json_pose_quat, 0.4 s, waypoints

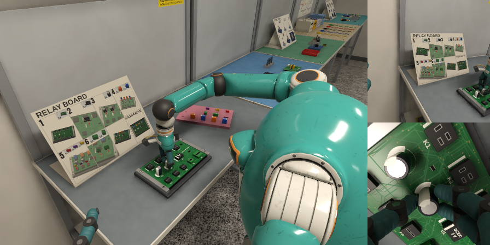R 426 5 55, 1 -5 -100, 73 -68 4, 18, tips 0 -20 145, 12 14 146, -12 16 146. L 349 479 326, 76 -64 -7, -64 -77 6, 126, tips 0 75 145, 12 -74 147, -12 -74 147. Base. Camera 61 555 664, 40 -74 -55, -88 -47 -1
{"right": {"position": [0.426, 0.005, 0.055], "rotation": [0.025, 0.917, 0.398, -0.005], "gripper": 0.018, "thumb": [0.000, -0.020, 0.145], "index": [0.012, 0.014, 0.146], "middle": [-0.012, 0.016, 0.146]}, "left": {"position": [0.349, 0.479, 0.326], "rotation": [0.251, 0.694, -0.232, 0.634], "gripper": 0.126, "thumb": [0.000, 0.075, 0.145], "index": [0.012, -0.074, 0.147], "middle": [-0.012, -0.074, 0.147]}, "base": [0.000, 0.000, 0.000]}

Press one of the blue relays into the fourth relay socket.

{"right": {"position": [0.427, 0.004, 0.070], "gripper": 0.023, "thumb": [0.000, -0.021, 0.146], "index": [0.012, 0.020, 0.147], "middle": [-0.012, 0.019, 0.147]}}
